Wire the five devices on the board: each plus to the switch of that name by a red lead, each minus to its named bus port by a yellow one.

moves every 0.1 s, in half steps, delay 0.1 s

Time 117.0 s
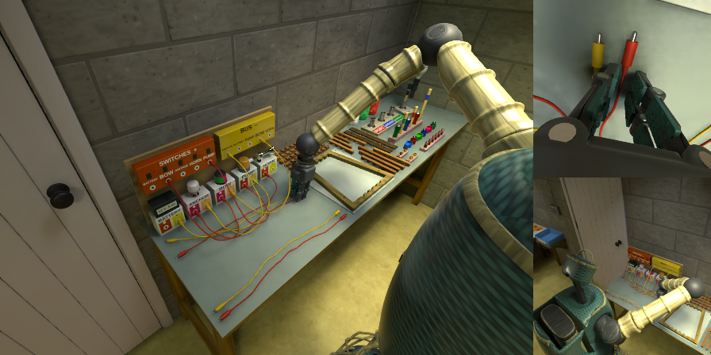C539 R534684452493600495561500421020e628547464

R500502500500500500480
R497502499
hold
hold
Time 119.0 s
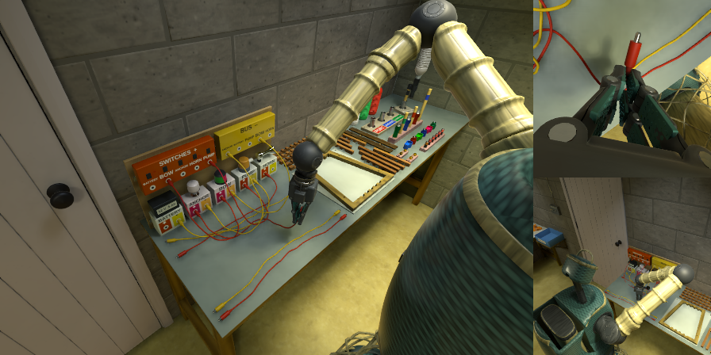C539 R527664402497600493594500467005e612532455

R392448428498462501500e414504470
R390446432498460501500e416508470
R387446442498460501500e416518470
R383446461498458501500e423522473
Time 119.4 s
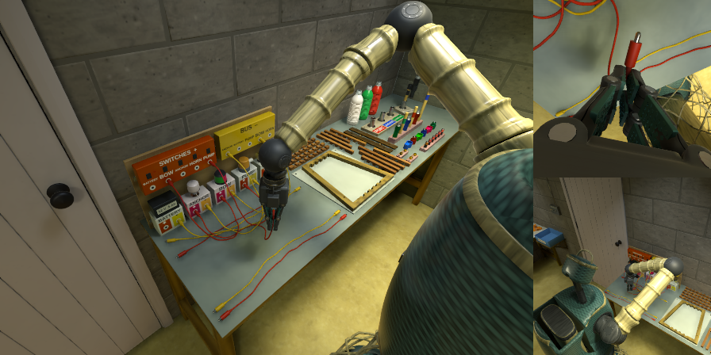C539 R504653387500600492600500496005e593533448

R384448500501456502500e439530481
R386452535501456502500e452536490
R394458565498458501500e462540497
R400464584499460503500e466540499
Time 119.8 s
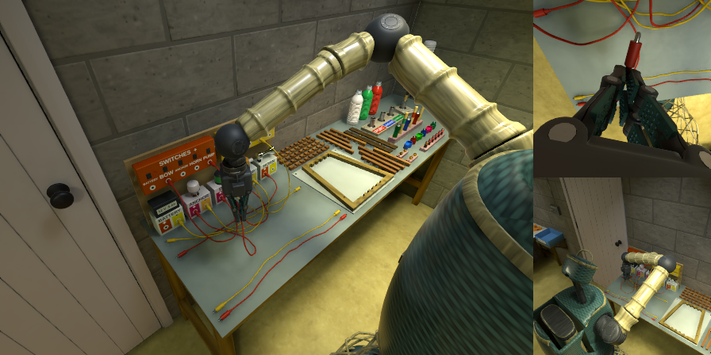C539 R479642389503600492596499528005e578539443

R400470588501462502500e459544494
R400478584503460501500e447546483
R405488570503464501500e443544476
R417496552502470503500e443538474
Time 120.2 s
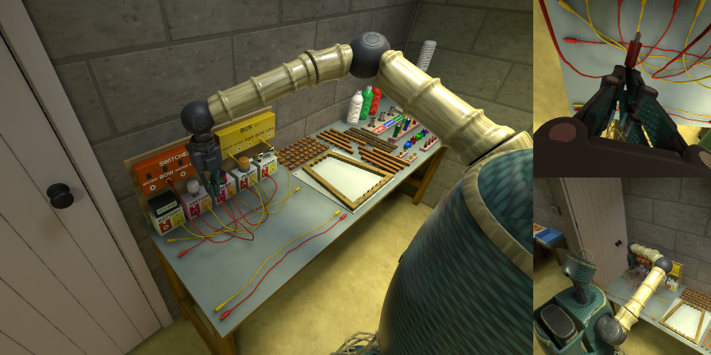C539 R457635406506599492584500555005e569549441

R437500536502478503500e457528476
R457504522504484502500e466520479
R479504512
R493502505501498502500
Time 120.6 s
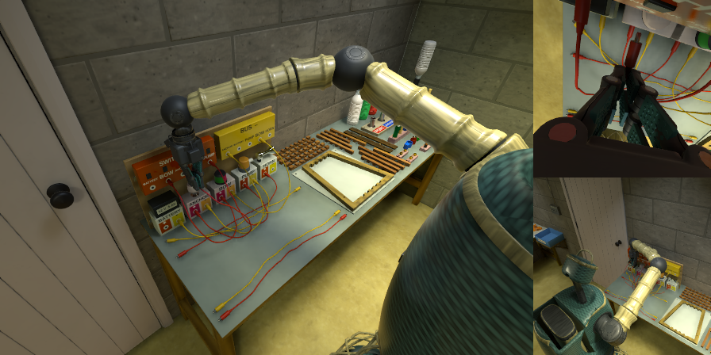C539 R445635412506600493574500567005e559556436

hold
R502500499500500500500
hold
R499500498
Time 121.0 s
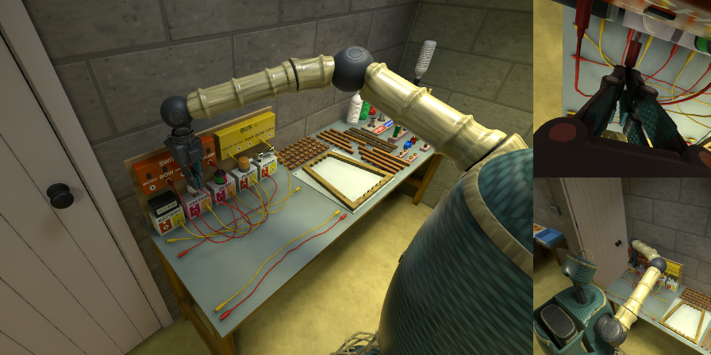C539 R445636413506600494574500567005e558556436

hold
R501500502
R496500505
R488498511
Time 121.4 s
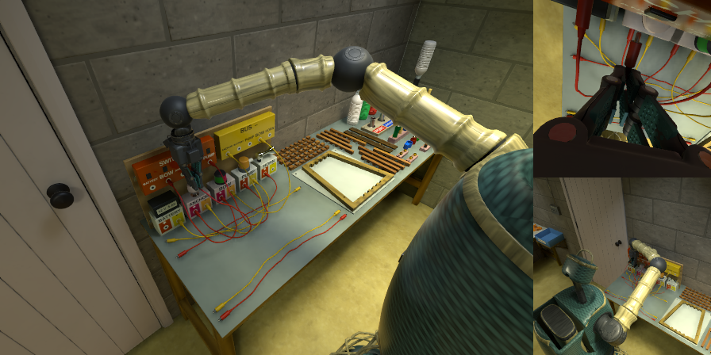C539 R445636413506600494574500567005e558556436

R485498513
R487500514
R490500514
R490498514
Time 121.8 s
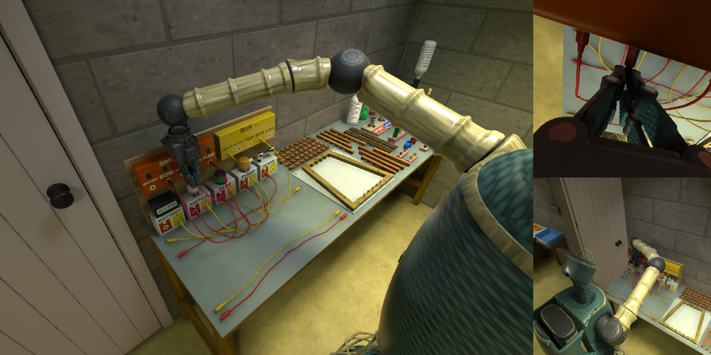C539 R442636415506600493574500567005e556557434

R485498517
R482500520
R484500519e493510497
hold
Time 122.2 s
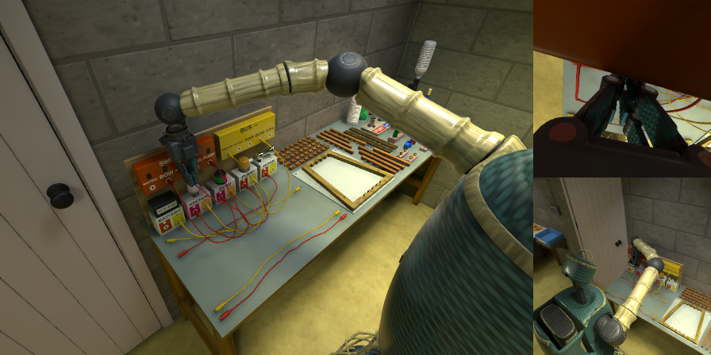C539 R440635417507599492574500567005e554559433

hold
R494500509
R498500501
R500500500
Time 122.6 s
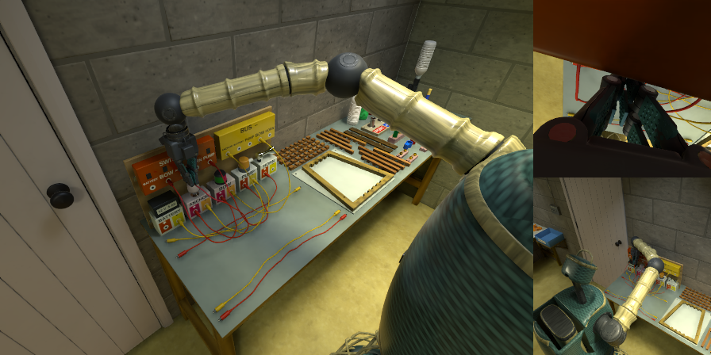C539 R440635417507599493574500567005e554560433

R500498500
hold
hold
R499498498501500502514
hold
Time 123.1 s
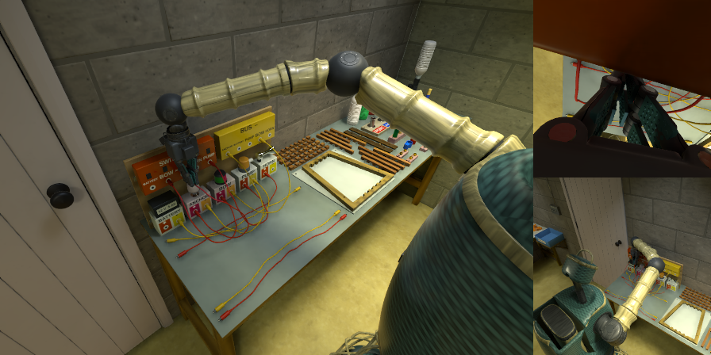C539 R440636417506600493574500567005e555559434

hold
hold
R504490495
R511472488
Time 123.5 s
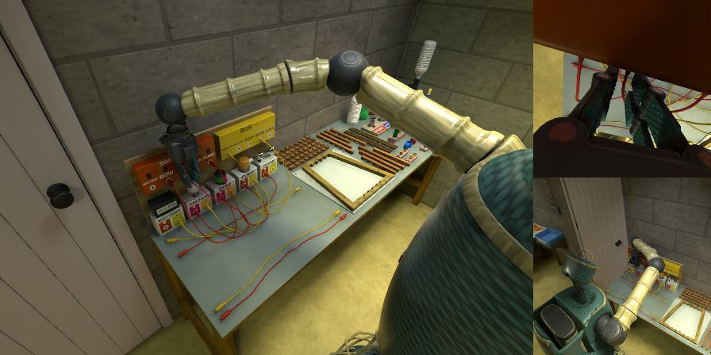C539 R440635417505600494574500567020e555558434

R527464469500506500500e520470508
R547472448500516500500e533464516
R573494455500528500500e555460530
R600516482499540498500e578462546
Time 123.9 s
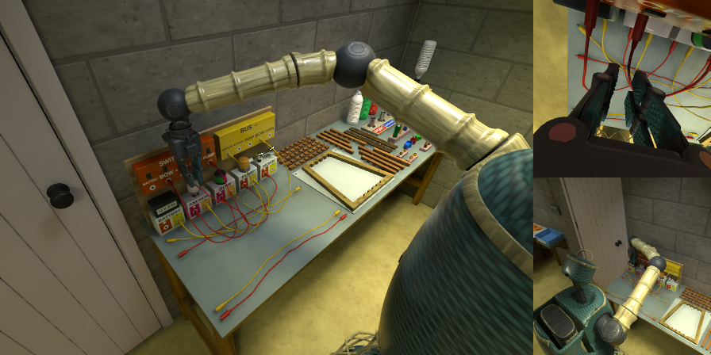C539 R446630410505600494578500563020e560552436

R615530515499548498500e593468555
R618528545499548498500e605472557
R615522562497546499500e611476555
R613518565497544499500e614480550
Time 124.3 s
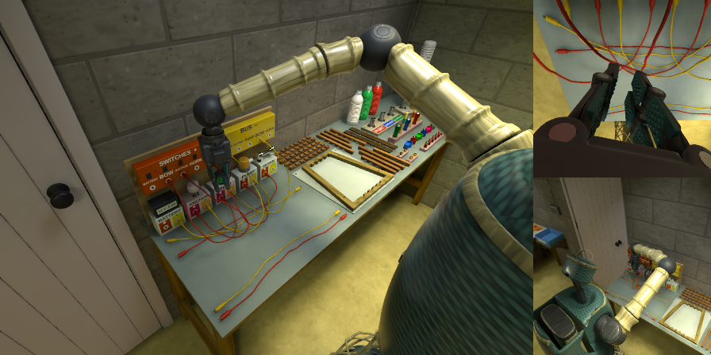C539 R469634412503600493593500535020e579544446

R614518567499544498500e614482543
R615518569499544498500e615484537
R615518569499544498500e614486531
R614518567501544497500e612488525
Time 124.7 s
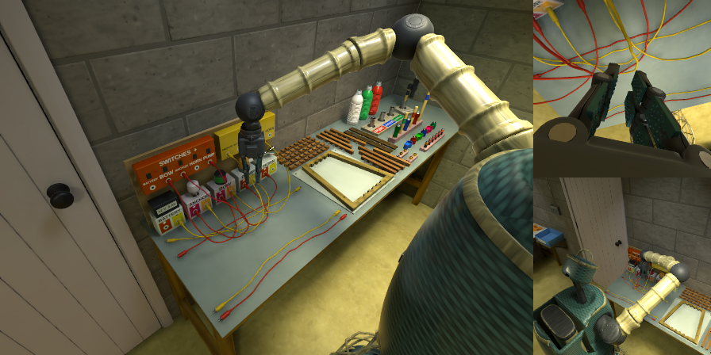C539 R493638427499600491600501503020e604540456

R611518567501544497500e611492521
R610518565500544500500e614494514
R610520565500544500500e613498509
R610522568501544497500e609502507
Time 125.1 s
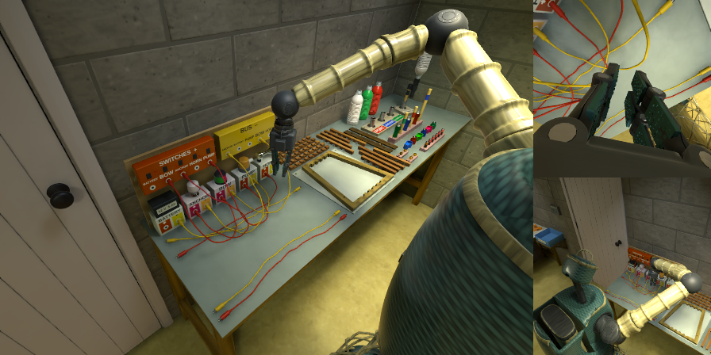C539 R517643442496600492595501470020e629538461

R595536571501546497500e589512506
R571558575499548498500e562522509
R527578557499544498500e508528512
R472584519502534499500e446526513
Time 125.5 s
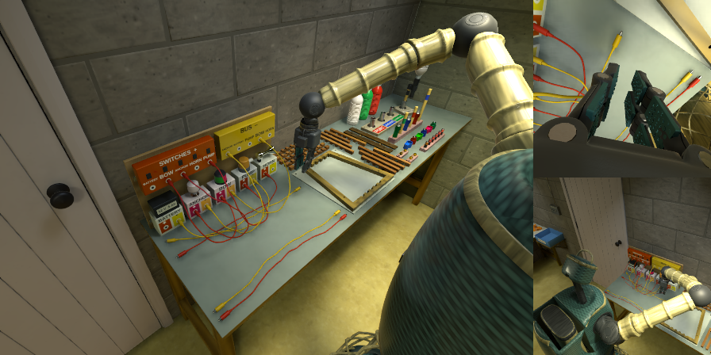C539 R537651457494600493579500439020e649541463

R444582485502520499500e416528512
R448578470e419528510
R469566476e441526506
R486552487e465522505
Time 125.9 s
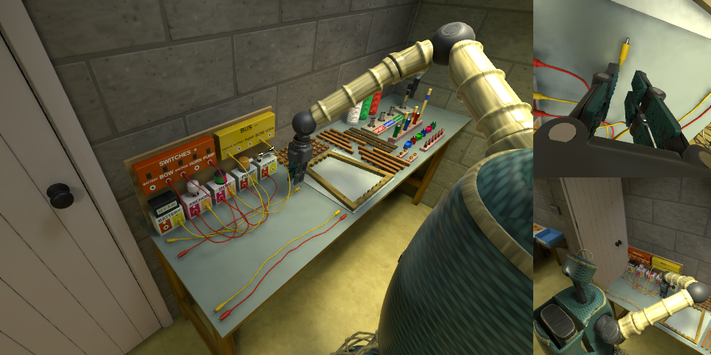C539 R530669458494600494568499426020e635547465

R495532496e483516504
R495512496e494504502
Re496502501
hold
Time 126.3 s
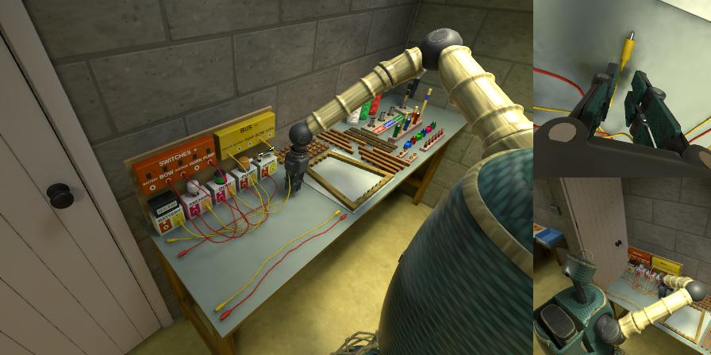C539 R528677456493600494568500427020e630551466

R500500500
R497506502
R493516505
R493524507
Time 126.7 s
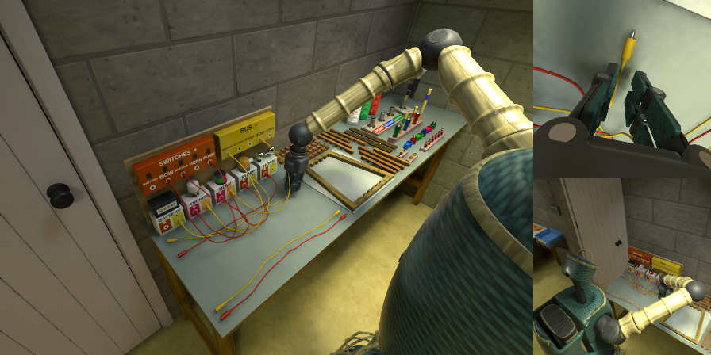C539 R528677456493600494568500427020e630551466

R496528505e488518504
R500526500e491516504
R501520497e492512503
R499512498e497508502
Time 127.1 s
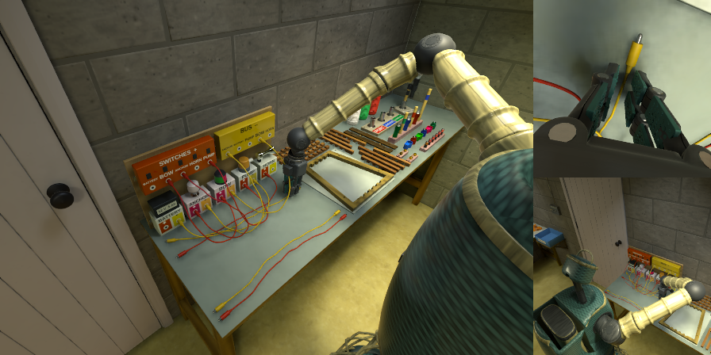C539 R527683457494600494568500427020e627554467

hold
R502502499502500499490
R500502500500500500480
hold
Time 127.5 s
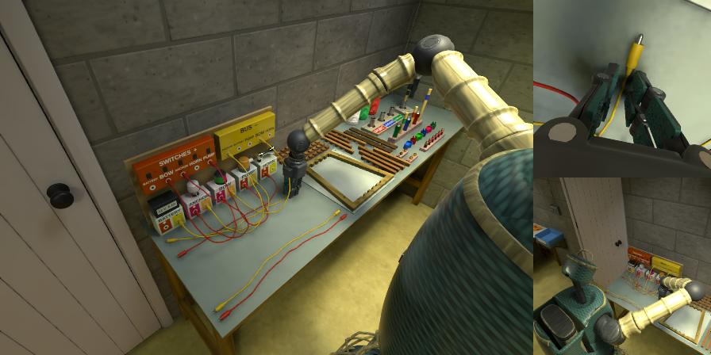C539 R527684457494600495568500427020e627555467

hold
hold
hold
hold
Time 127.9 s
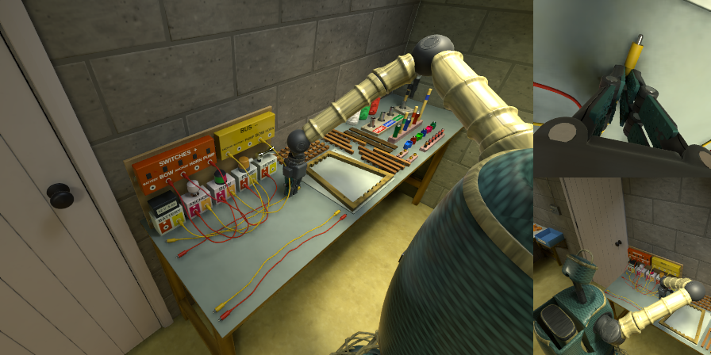C539 R527684457493600494568500427006e627555467

hold
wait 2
R502480492
R505462482500496500500
R521456456500484500500e524472493
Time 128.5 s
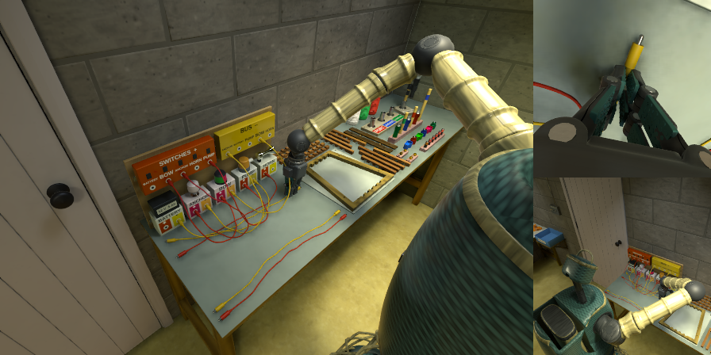C539 R527683457493600494568500427005e627554467

R539464430500472500500e534474493
R549468406500464500500e533470492
R546468391499458498500e520470491
R530460382499454498500e501468487
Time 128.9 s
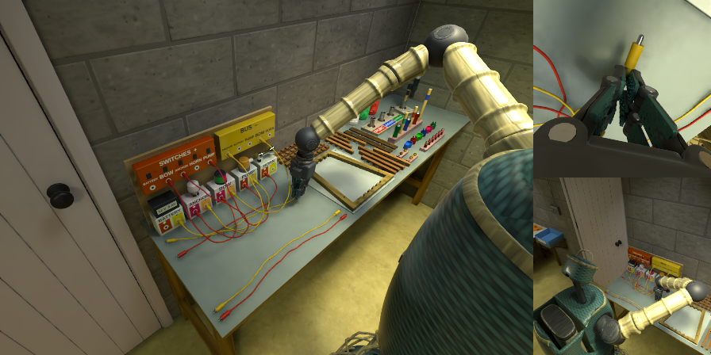C539 R534675443494600494580501440005e634547465

R510452381499454498500e483466485
R487440390499450498500e464466483
R466430409499446498500e456470482
R443426464499442498500e463484489
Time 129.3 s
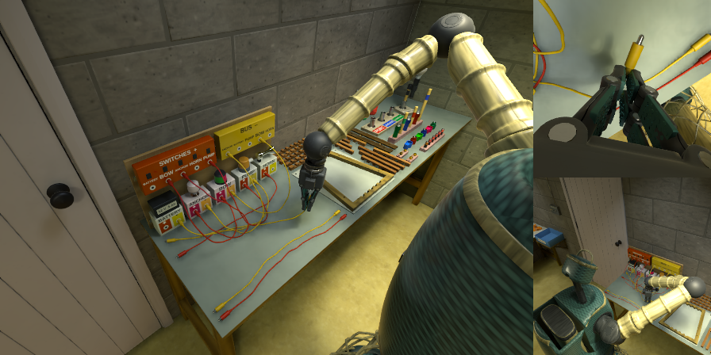C539 R538664418497600493596501472005e631540462

R424428521497442499500e473500497
R418434564497446499500e478512503
R420444584500452500500e477520506
R419448590500456500500e472520505
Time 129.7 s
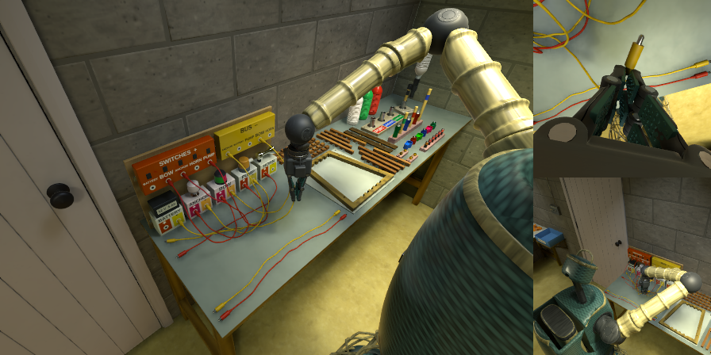C539 R524649419502600492599500513005e624538460

R419450590500456500500e462520502
R414456591501456502500e451522500
R411466586501458502500e440526498
R417480574501462502500e435524494
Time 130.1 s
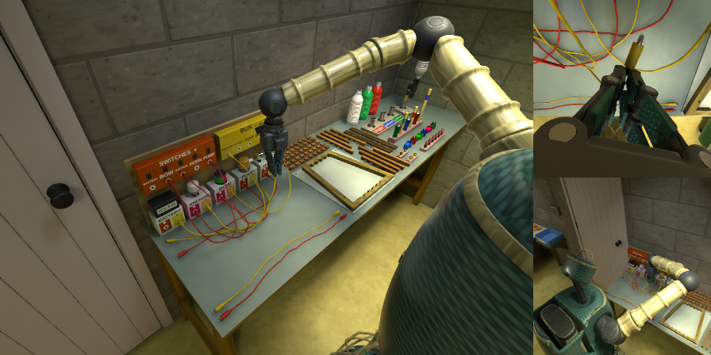C539 R506638438504600492589500545005e616543461

R426490558503468501500e439524493
R443496541504478502500
R461502524501486502500
R479502512501492502500
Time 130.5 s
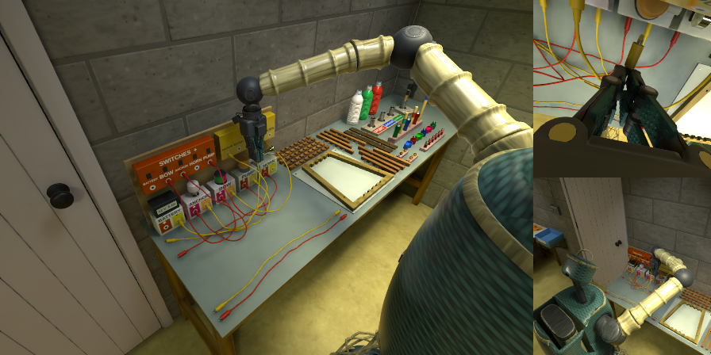C539 R491635451506600493576500565005e604548460

hold
hold
hold
R499500498
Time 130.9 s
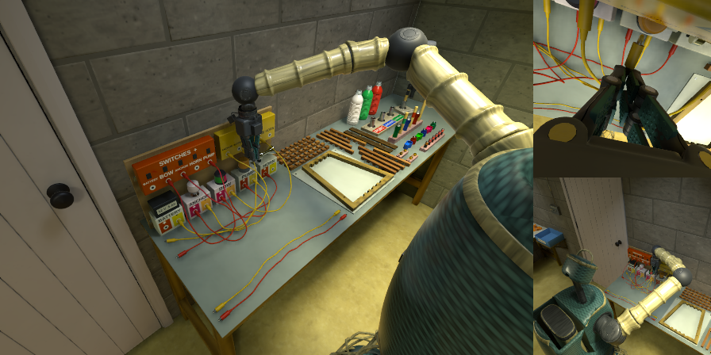C539 R488635453506600494574500567005e602549459

R497500499
R493498507
R487498514
R485498513
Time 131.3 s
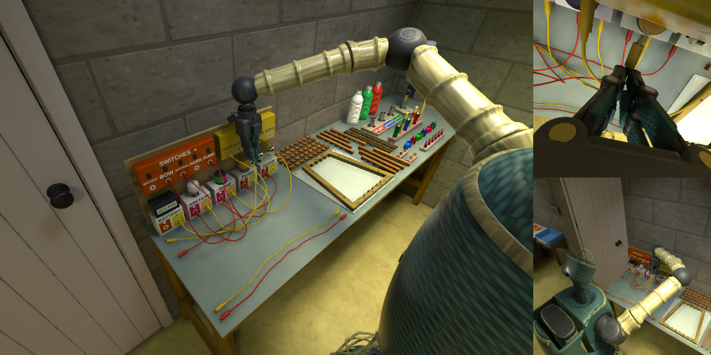C539 R487635453506600494574500567005e601549459

R486500512
R487500514e490510500
R487500514e490512500
R484500519e489508498
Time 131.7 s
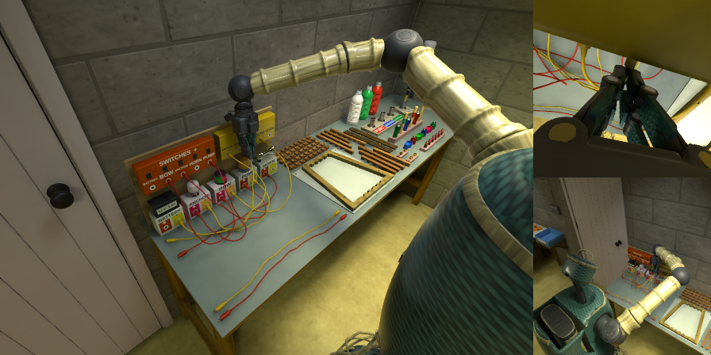C539 R485635456506600493574500567005e598551459

R482500520e486506497
R484498516
hold
hold
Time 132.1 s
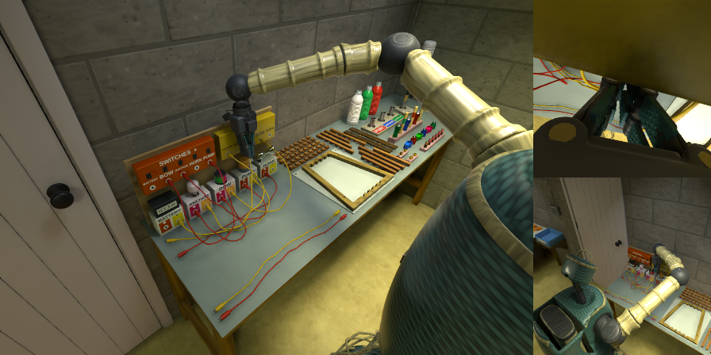C539 R484635457508599492574500567006e596552458

hold
hold
hold
R492500506
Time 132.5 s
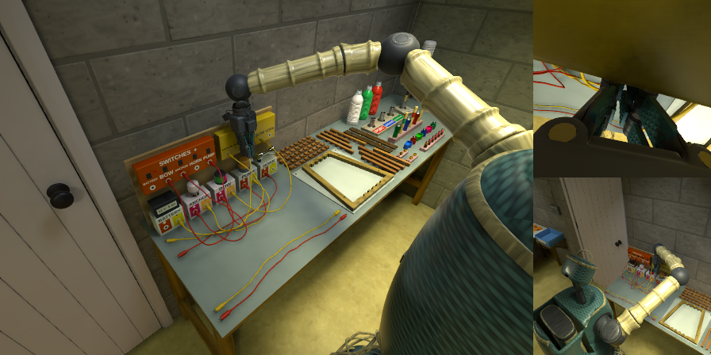C539 R484635457508599492574500567006e596552458

R499500498
R501498497
hold
R502498499
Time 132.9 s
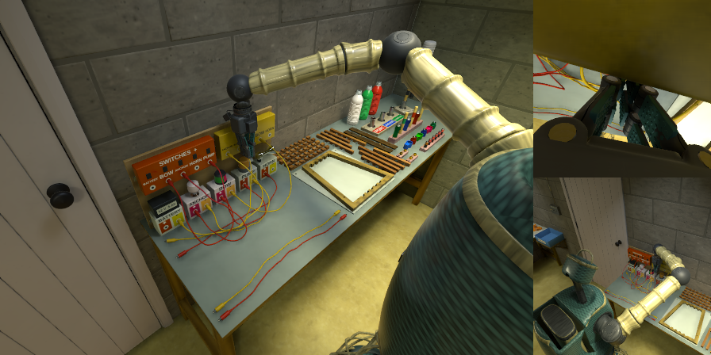C539 R484636457506600494574500567006e597551458

hold
R502498499500500500514
hold
hold
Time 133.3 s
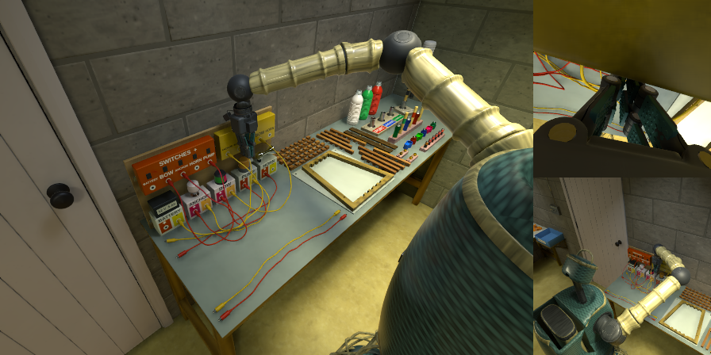C539 R484635457506600494574500567006e598551458

hold
R499498498
R506482491
R516466481
